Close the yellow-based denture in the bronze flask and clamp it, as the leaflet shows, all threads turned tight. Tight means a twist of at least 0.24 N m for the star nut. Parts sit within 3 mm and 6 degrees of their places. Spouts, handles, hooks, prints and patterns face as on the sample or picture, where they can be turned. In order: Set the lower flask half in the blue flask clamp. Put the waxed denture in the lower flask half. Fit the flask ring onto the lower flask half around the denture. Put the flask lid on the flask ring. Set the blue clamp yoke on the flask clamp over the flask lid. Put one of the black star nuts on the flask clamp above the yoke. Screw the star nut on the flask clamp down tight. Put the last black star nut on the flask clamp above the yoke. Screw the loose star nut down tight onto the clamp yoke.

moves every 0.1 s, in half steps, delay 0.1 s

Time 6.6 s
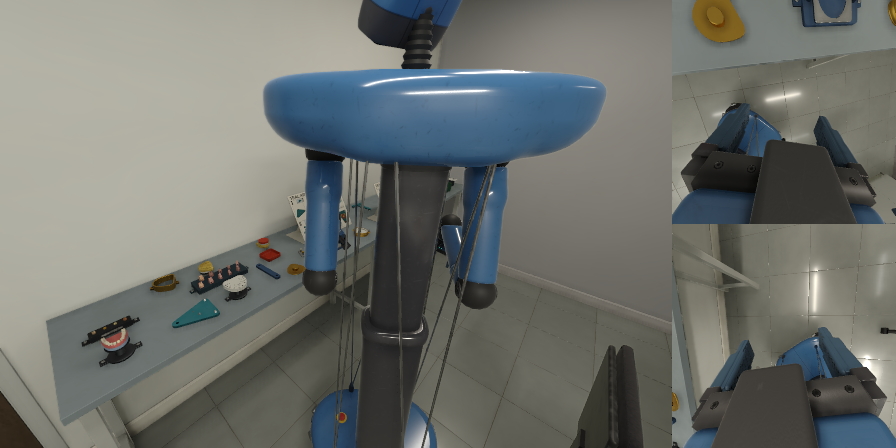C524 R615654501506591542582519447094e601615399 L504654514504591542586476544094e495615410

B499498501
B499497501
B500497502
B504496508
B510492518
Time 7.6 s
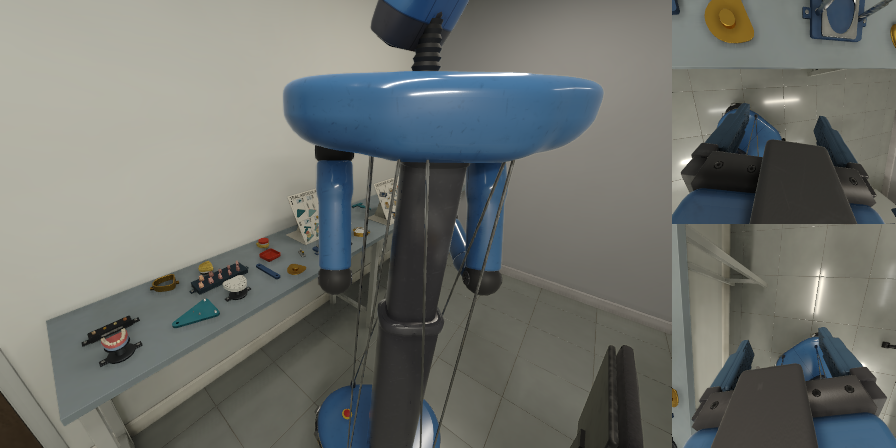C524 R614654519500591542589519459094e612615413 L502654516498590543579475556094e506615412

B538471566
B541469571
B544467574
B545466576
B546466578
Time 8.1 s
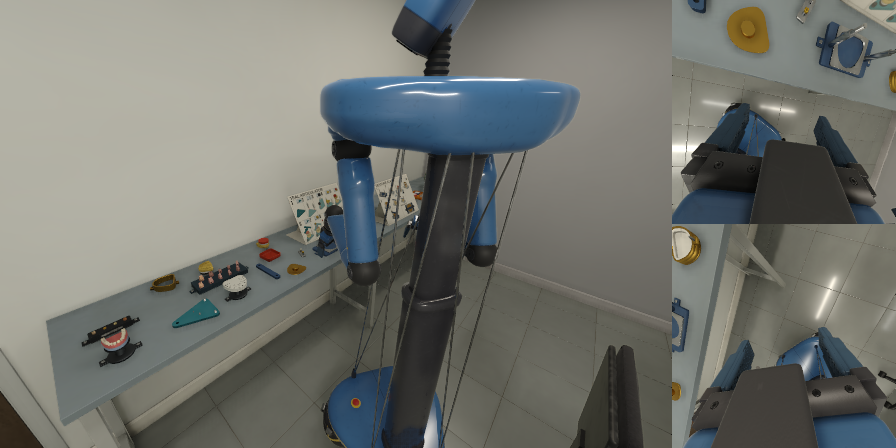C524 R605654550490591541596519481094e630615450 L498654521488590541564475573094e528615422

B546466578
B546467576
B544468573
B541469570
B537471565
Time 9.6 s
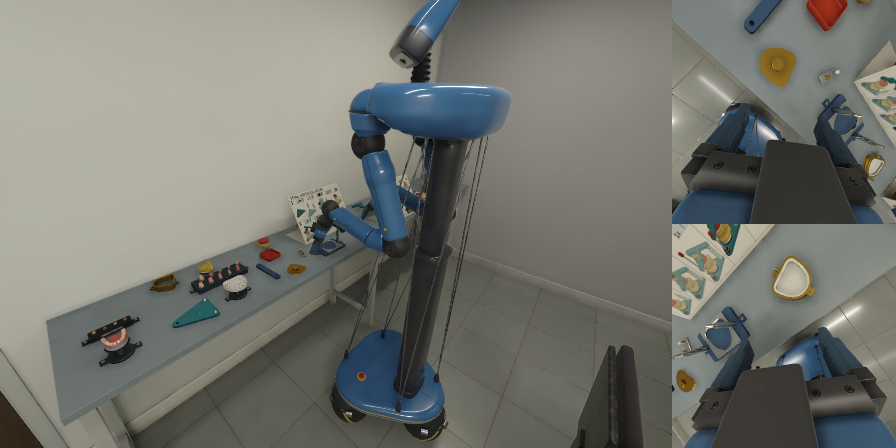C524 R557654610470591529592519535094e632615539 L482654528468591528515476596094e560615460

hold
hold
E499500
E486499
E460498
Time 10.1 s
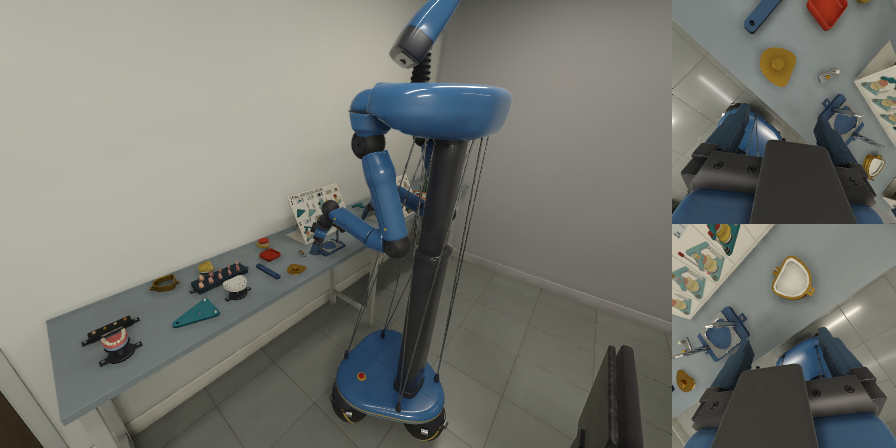C524 R557655611470591529592519535094e632615539 L482655528468591528515476596094e561615460

E427497
E395495
E371494
E359494
E359494
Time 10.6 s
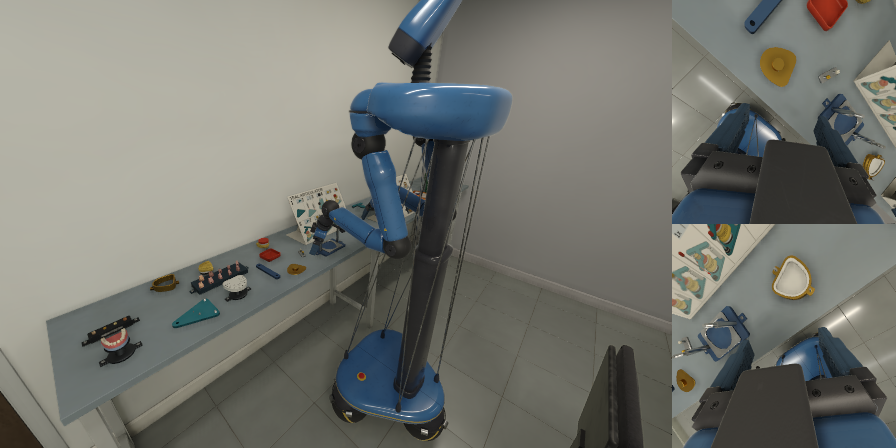C524 R557654610470591529592519535094e632615539 L482654528468590528515476596094e561615460

E371494
E396495
E429497
hold
hold
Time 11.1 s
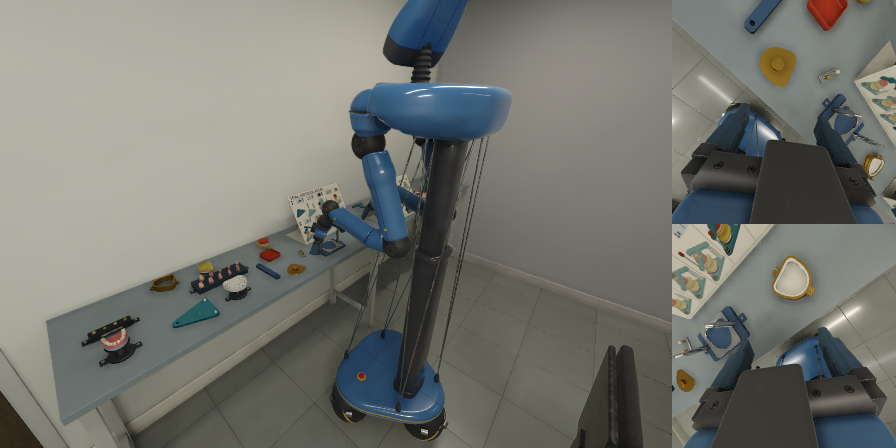C524 R557654610470591529592519535094e632615539 L482654528468590528515476596094e561615460

hold
hold
hold
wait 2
R497508512503490499460
R493516523504480497460
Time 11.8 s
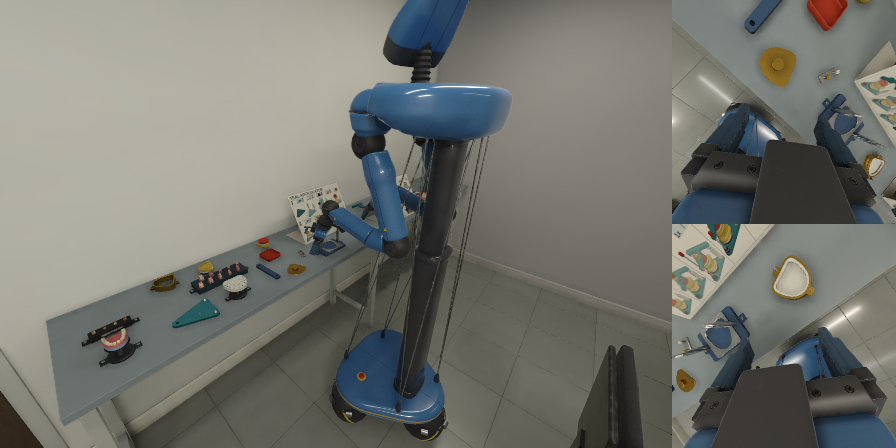C524 R557655611469591529591519536094e632615539 L482654528468590528515476596094e561615460

R489522532504474495460
R487526536506472496500
R486528538506470496460
R489526537506468496460
R489526537506468496472
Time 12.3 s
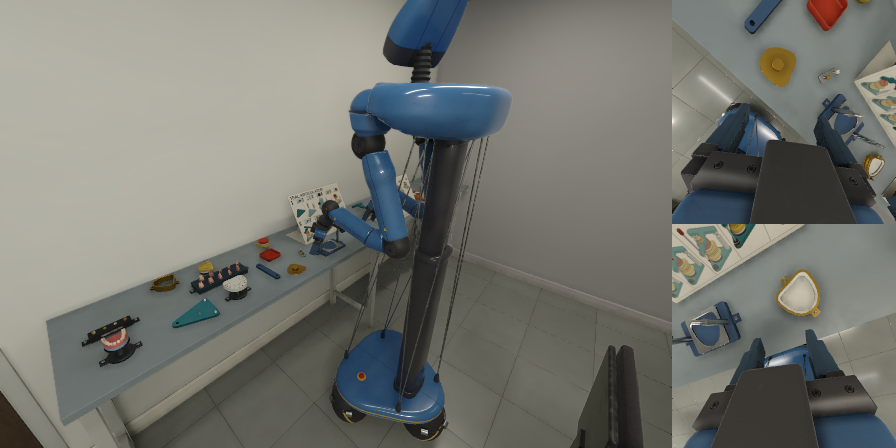C524 R554662620465590525579514560052e623618541 L482654528468590528515476596094e561615460

R489526537506470496500
R488526539509470495500
R488526539509468495500
R489526537506468496500
R488526534506470496500
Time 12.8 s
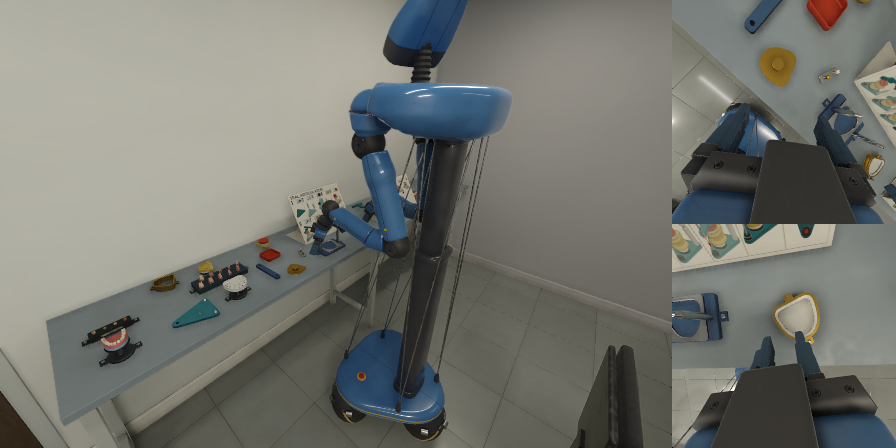C524 R551669630462590520558506581031e614621549 L482654528468590528515476596094e561615460

R488526534506472496500
R490522531504474495500
R495516524504480497500
R497512516504486497500
R497506507
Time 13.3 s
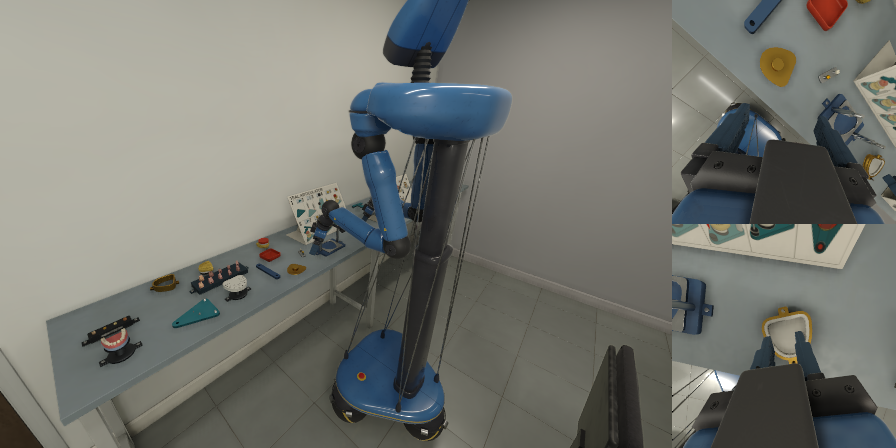C524 R548675639460591515537501593031e608622558 L482654528468591528515476596094e561615460

hold
R500500500500500500500
hold
hold
R492516503
R486530507
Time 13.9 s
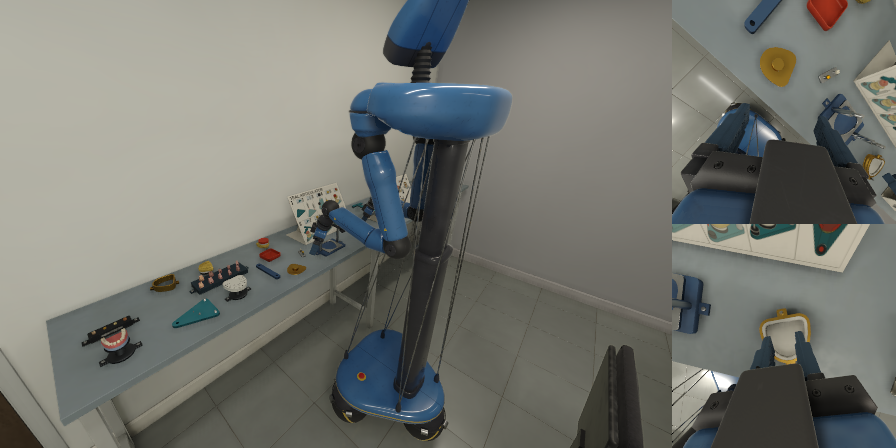C524 R548676639461591515535500594031e608623560 L482654528468590528515476596094e561615460

R488534507502498501500
R494532504
R497532501
R500528500500502500521
R500518500
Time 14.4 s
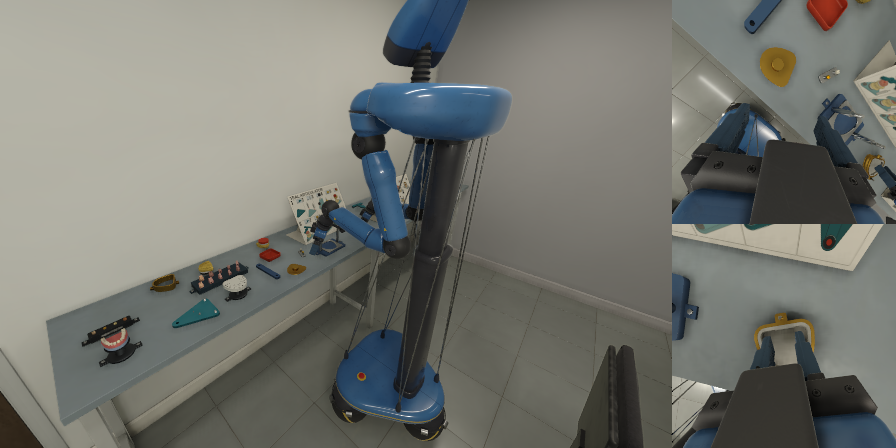C524 R545685641460591515535500594031e606623562 L482654528468591528515476596094e561615460

R500510500500500500500
hold
hold
hold
hold
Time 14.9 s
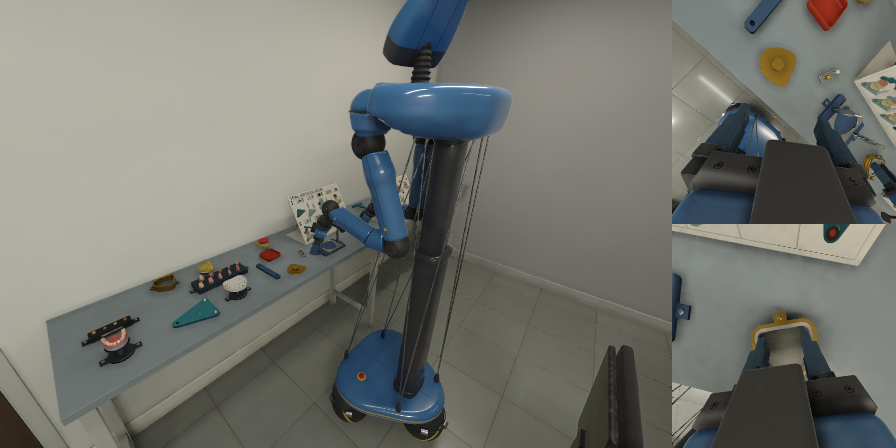C524 R545688641460591515535500594047e606623562 L482654528468590528515476596094e561615460

hold
R500494500
R500476500
R500452500
R501440498
R501438498
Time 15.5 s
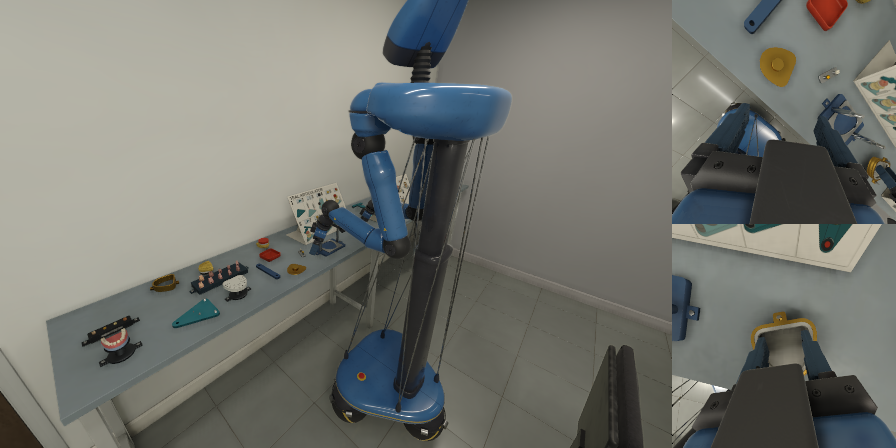C524 R545681641461591515535500594048e607623562 L482654528468591528515476596094e561615460

R500448500
R500462500
R500480500
R500492500
hold
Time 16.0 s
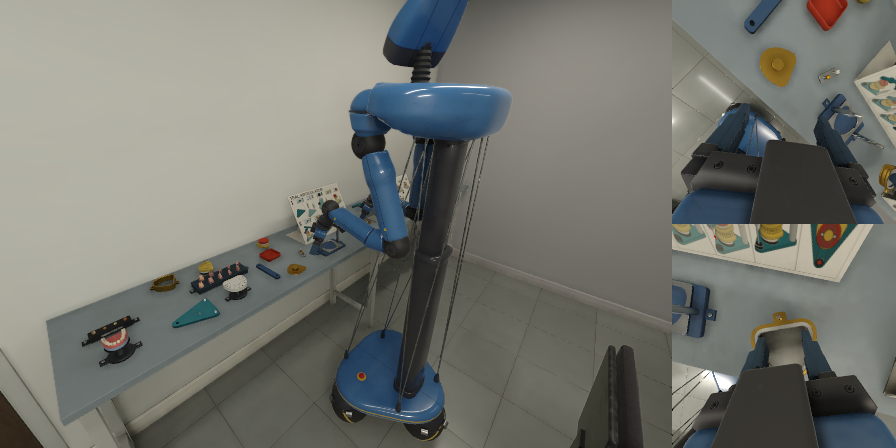C524 R545672640461591515535500594048e607623562 L482654528468591528515476596094e561615460

hold
R478480481500504500500
R456464463500510500500
R441454452500512500500
R434450444500514500500
R430448442502516501500
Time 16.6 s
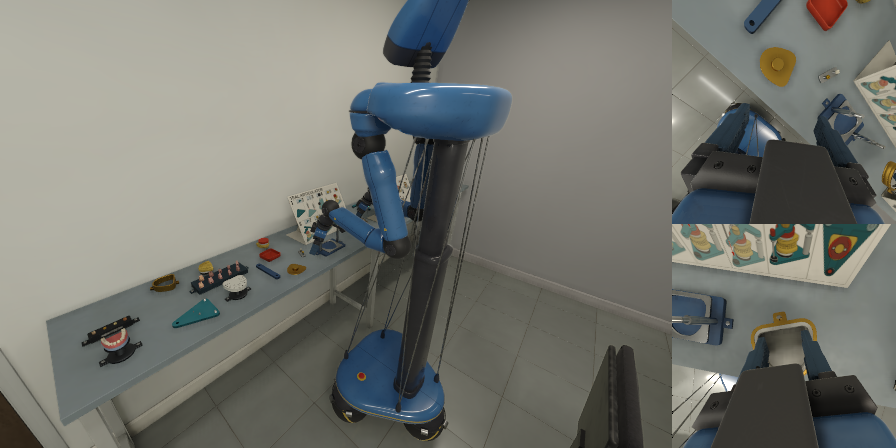C524 R537666634462591517541500591048e608623561 L482654528468591528515476596094e561615460

R430450442502516501500
R431456440500514500500
R431464440500514500500
R431476436499514502500
R431486431499516502500
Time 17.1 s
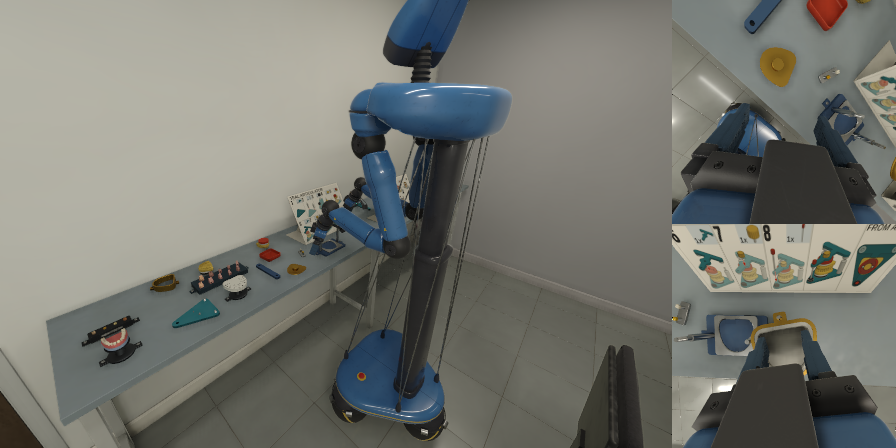C524 R518654618465591524554498584048e604623565 L482654528468591528515476596094e561615460

R430496429499516502500
R434506429499514502500
R443518438499512502500
R454530452497510501500
R474548472497506501500
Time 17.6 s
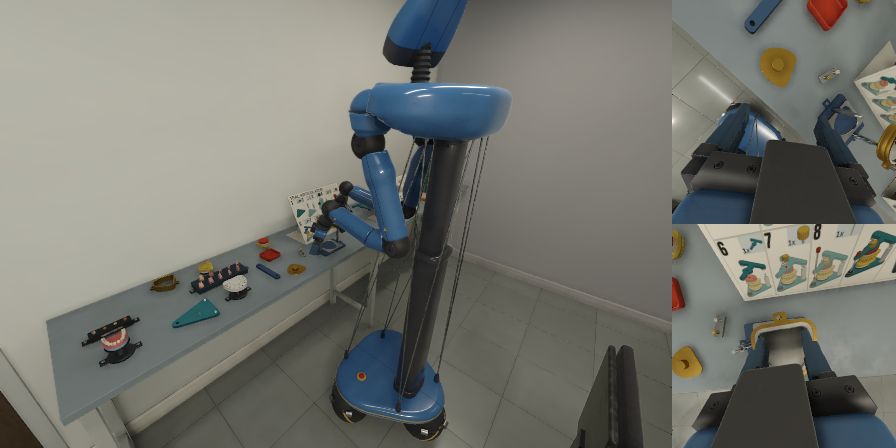C524 R499655599468590528565499576048e594622566 L482655528468591528515476596094e561615460

R489564486
R498572495
R502572501500500500500
R504560502
R502542501
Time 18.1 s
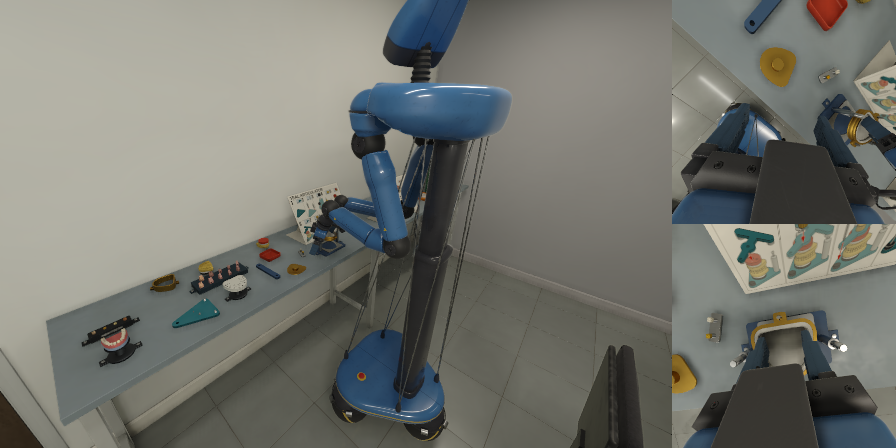C524 R495671595469591528567500574048e592622566 L482654528468591528515476596094e561615460

R502520501
R503506499
hold
hold
hold
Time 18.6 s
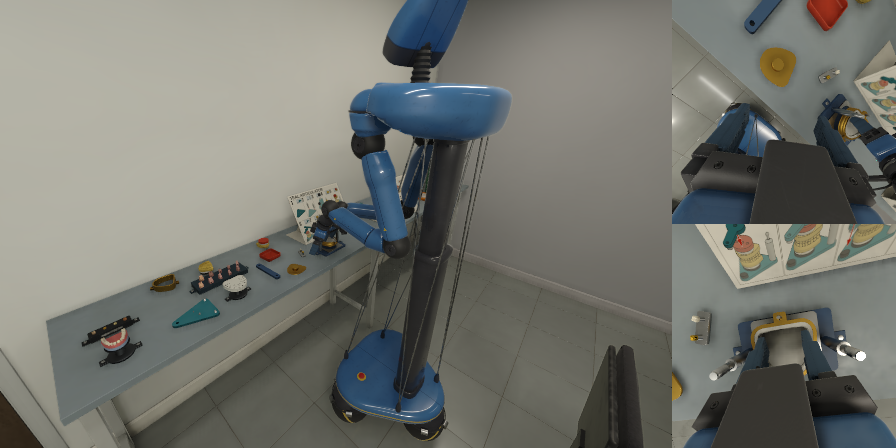C524 R495679595469591529567500574048e592622566 L482655528468591528515476596094e561615460

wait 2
R500510500
R499524502500502500500
R499524502
R500516500
hold
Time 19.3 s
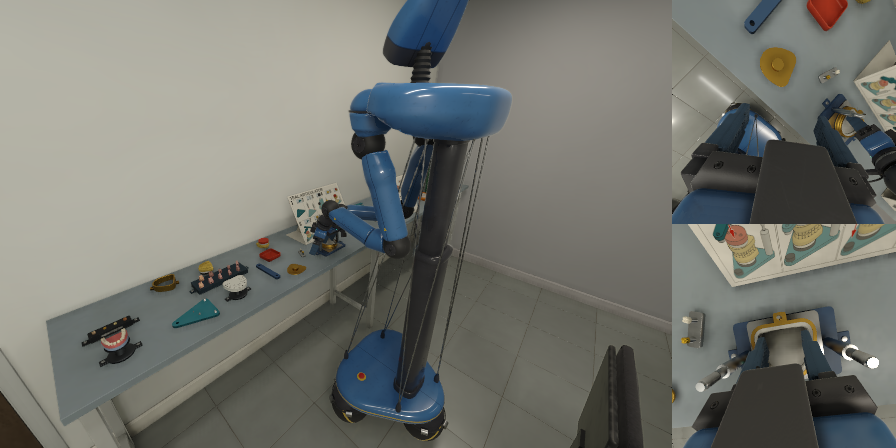C524 R495684595469591529568500573048e592622566 L482654528468591528515476596094e561615460

hold
hold
hold
hold
hold
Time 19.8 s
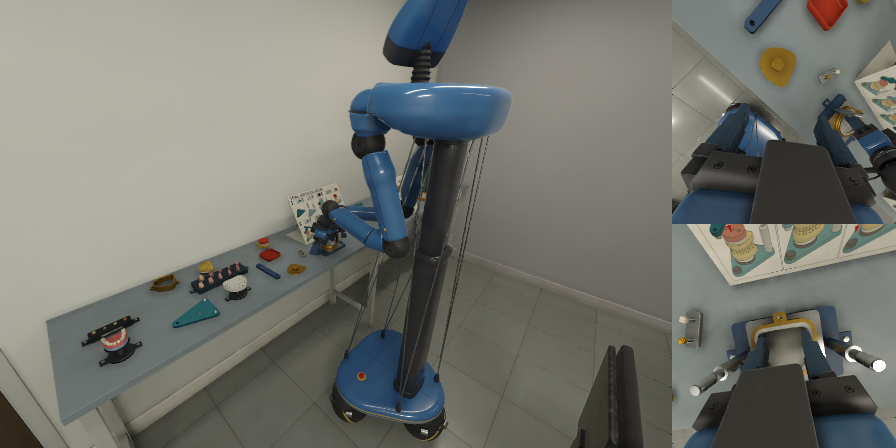C524 R495685595469591528568500573048e592622566 L482655528468591528515476596094e561615460

R500496500502500501490
R500496500502500501490
R500496500502500501490
R500498500500500500490
R503496499
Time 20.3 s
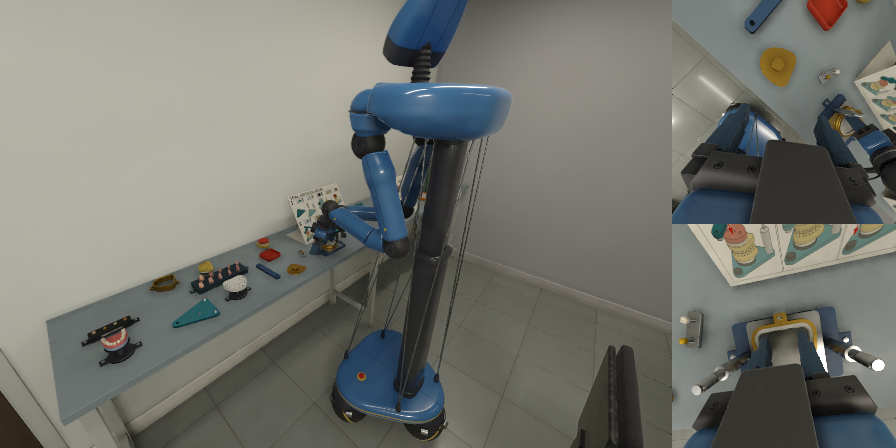C524 R495684595469590529568500573038e592622566 L482654528468591528515476596094e561615460

R503478499
R501458498
R500440500
R500430500
R500428500
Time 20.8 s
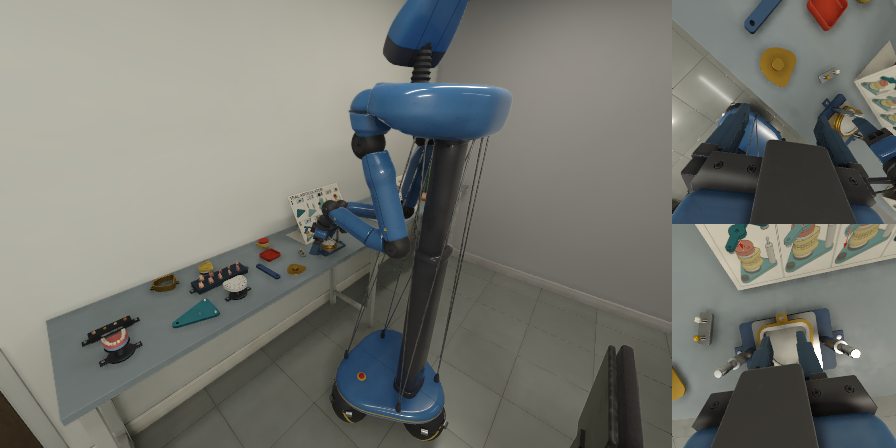C524 R495676595469591529568500573035e592622566 L482654528468591528515476596094e561615460

R500432500
R500448500
R499464502
R499480502
R500494500
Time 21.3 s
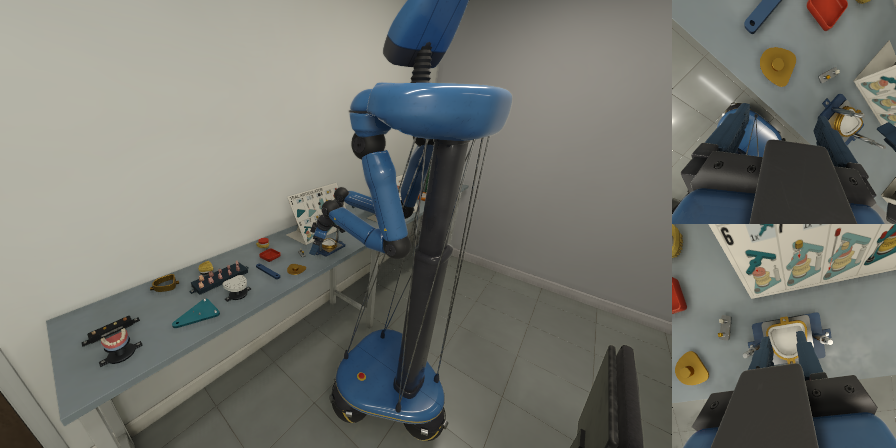C524 R495660595469591529568500573035e591622566 L482654528468590528515476596094e561615460

hold
hold
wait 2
R528498507498506504500
R559494515496514505500
R581492521493520505500
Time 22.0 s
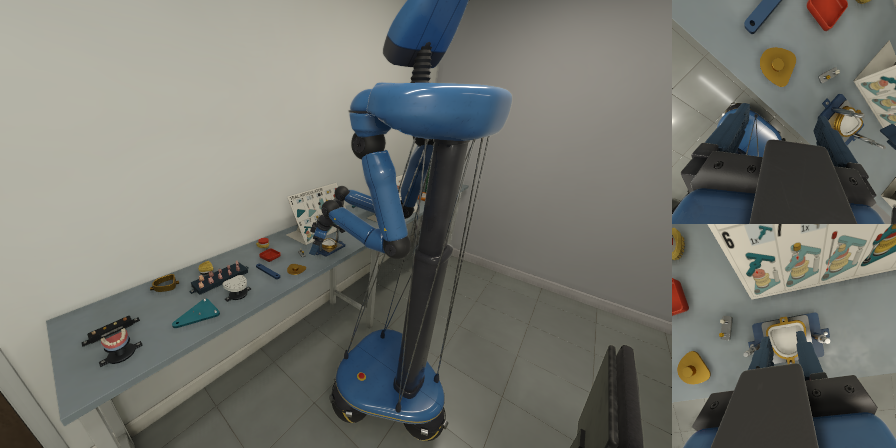C524 R497659596469591529569501572035e593622566 L482655528468591528515476596094e561615460

R592490522492522507500
R596492522494522508500
R593492522495522506500
R591492523493522505500
R591492523493522505500
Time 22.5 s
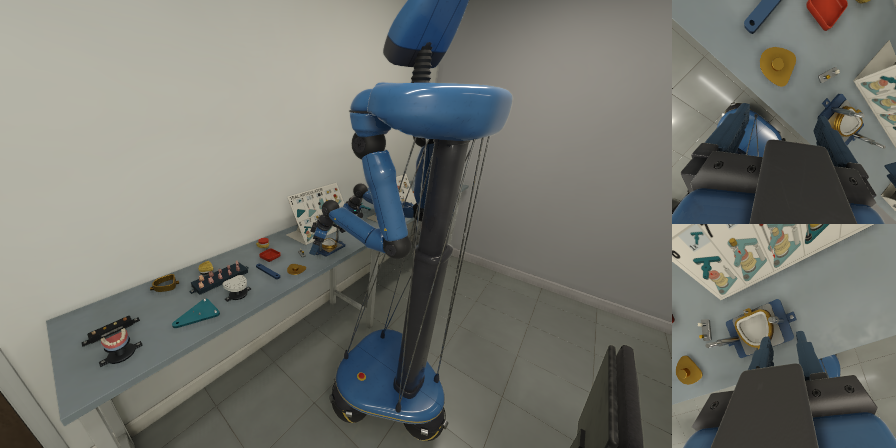C524 R522657602469590529582510557035e614622561 L482654528468590528515476596094e561615460

R593492522493522505500
R593492522493524505500
R589492523495522506500
R581492521495520506500
R564494515496516505500
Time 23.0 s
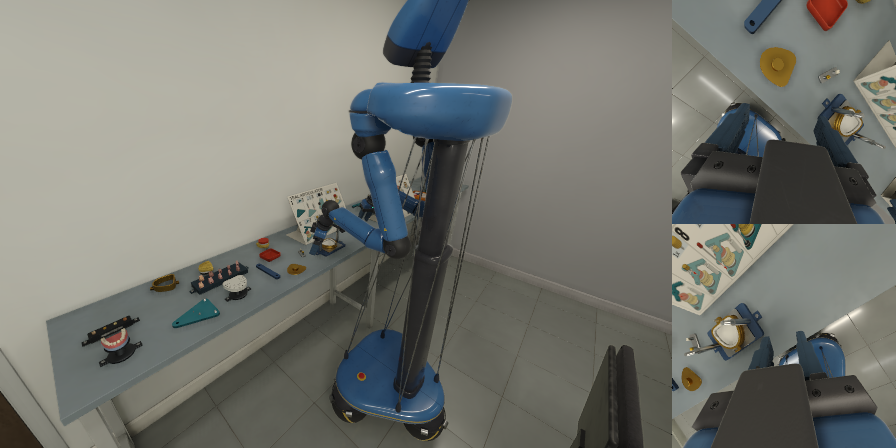C524 R547654608469590529591519537035e630618547 L482654528468590528515476596094e561615460

R541496511496510503500
R520498505
R505500503500502500500
hold
R500500500
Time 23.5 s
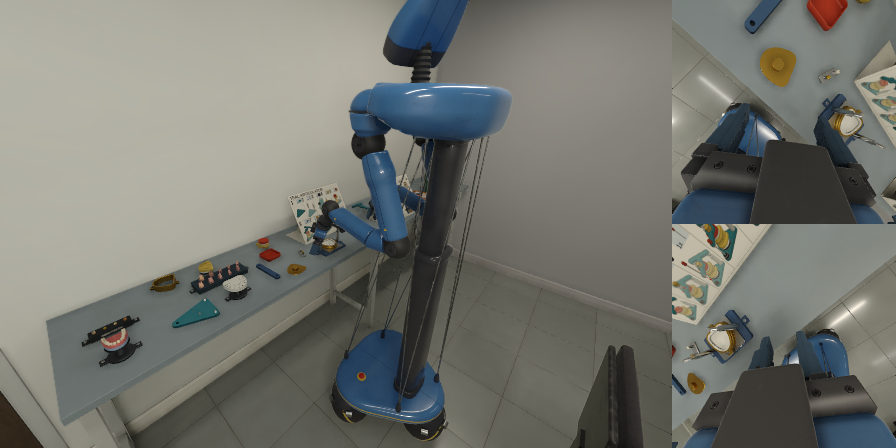C524 R557653610469590529593523529035e632615538 L482654528468590528515476596094e561615460

hold
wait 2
R501498498
hold
R500500500
hold
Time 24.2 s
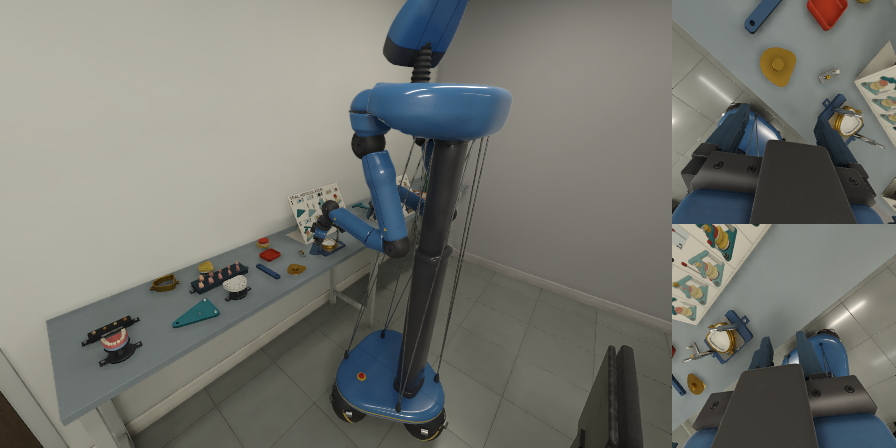C524 R557653610469590529593523529035e632615538 L482654528468590528515476596094e561615460

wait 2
B500497499
B500494498
B500490497
B500486497
B500482496
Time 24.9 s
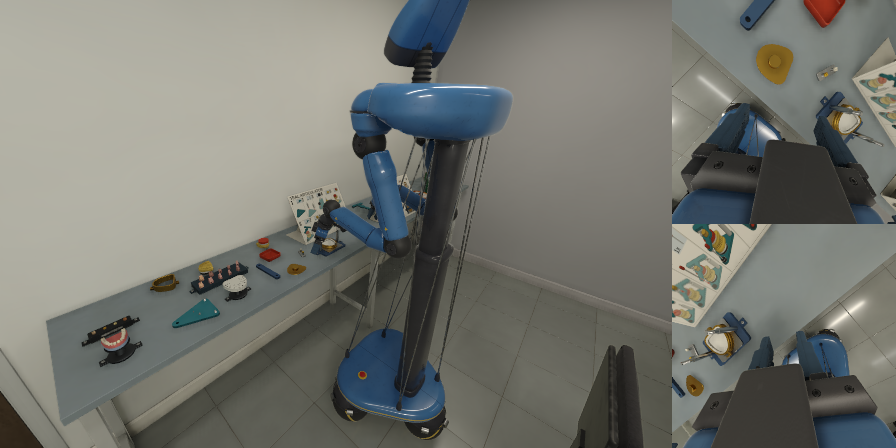C524 R560653612469590530593522528035e634615540 L484655531468590528516475596094e562615462

B501480495
B501477494
B501474493
B500471492
B500468491
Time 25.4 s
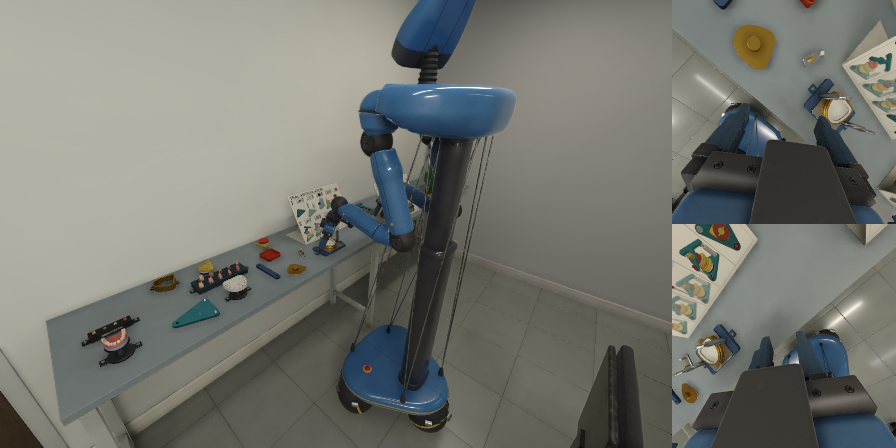C524 R570653623470590530594522526035e642615548 L493655543469591529518476595094e569615472

B501464491
B501462490
B501459490
B501457489
B501455488
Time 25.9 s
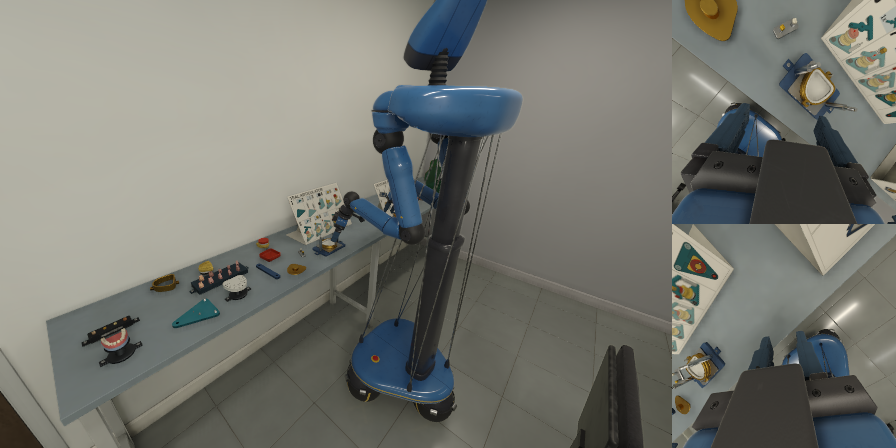C524 R589653639471590531595523522035e657615560 L508654562470590530521476595094e581615487

B501453487
B501450487
B501448487
B501447486
B501445485
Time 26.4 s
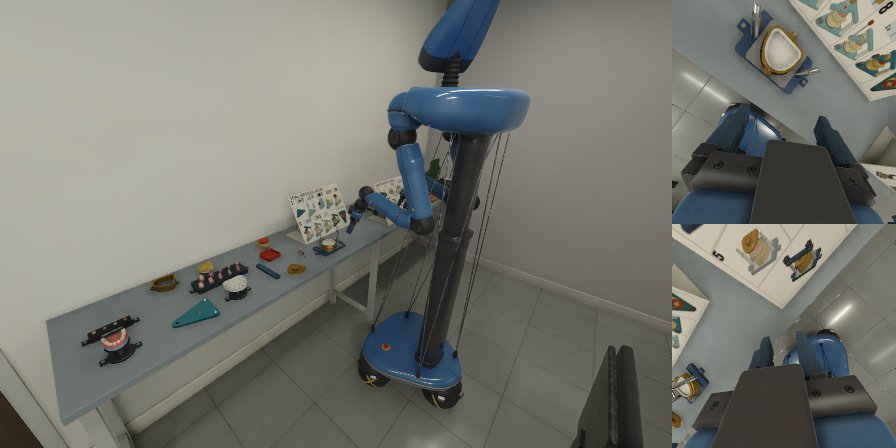C524 R613653658473590533596522518035e677615577 L529655586472591532526476593094e597615507

B501444485
B501443485
B501442485
B501441485
B501441485
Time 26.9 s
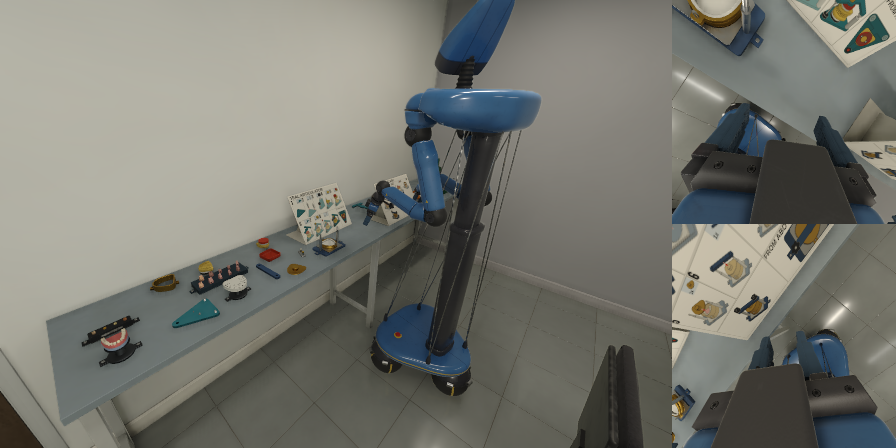C524 R643653680475590534597523512035e702615594 L555655612473591533531476592094e618615530

B501440484
B501440484
B501439484
B501440484
B501440484
